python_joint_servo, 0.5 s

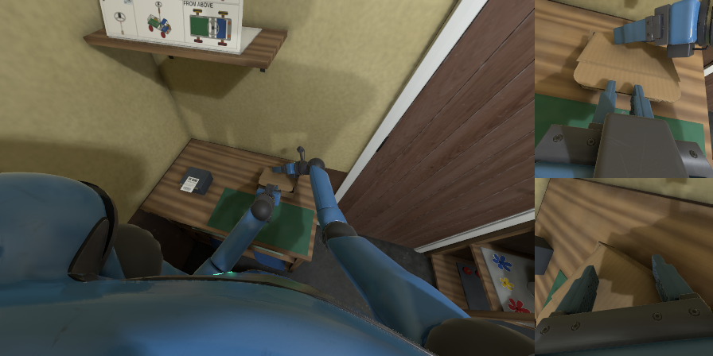R joints -16 32 54 43 -60 150, 658 84 80, 28 69 -66, 60 -67 -44, 74. L joints -25 -11 117 -22 -59 28, 509 95 127, 79 -1 -62, -1 -100 0, 24. Torso joints 711. Base. Head 14 56. Camera 97 17 825, 54 14 -83, 24 -97 0
right.servo_j([-0.274, 0.558, 0.941, 0.756, -1.045, 2.624])
right.gripper.move(0.074)
left.servo_j([-0.437, -0.196, 2.048, -0.392, -1.031, 0.487])
left.gripper.move(0.024)
torso.move(0.711)
base.move(0.000, 0.000, 0.000)
head.move(0.243, 0.976)

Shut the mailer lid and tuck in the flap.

right.servo_j([-0.275, 0.565, 0.926, 0.758, -1.054, 2.637])
right.gripper.move(0.072)
left.servo_j([-0.433, -0.197, 1.867, -0.531, -0.759, 0.630])
base.move(0.000, 0.000, -0.001)
